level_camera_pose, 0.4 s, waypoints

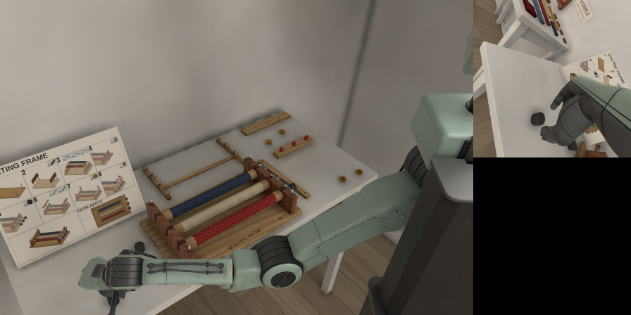R -304 991 635, 12 94 32, -94 1 33, 26, tips 19 25 148, 20 88 150, 8 53 89, -13 48 79. Base. Camera 1871, 2 63 78, 100 -4 0
R424748409512594532406501533026t500500500i500500500m500500500r500500500 B500500500

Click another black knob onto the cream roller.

R424757409511594532405500532027t500499500
